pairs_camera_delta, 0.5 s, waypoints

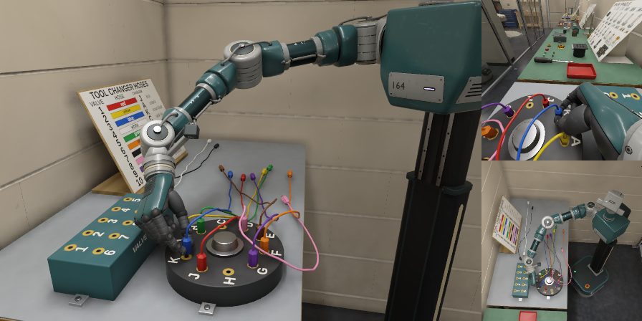R -102 151 608, 53 85 5, -40 30 -86, 2, tips 16 36 124, 15 61 125, 7 45 63, -10 43 56, -22 42 51. Base. Camera 404, 1 -95 -32

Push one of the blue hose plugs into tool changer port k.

position x=+1 y=+5 z=+3 rotation rx=-0.2 ry=-0.5 rz=+0.6 grip=-2 thumb thumb_x=+2 thumb_y=+27 thumb_z=-11 index index_x=+5 index_y=-27 index_z=-12 middle middle_x=+0 middle_y=+0 middle_z=+0 ring ring_x=+0 ring_y=+0 ring_z=+0 little little_x=+1 little_y=-1 little_z=+1 | base forward=+0 left=+0 turn_left=+0.0
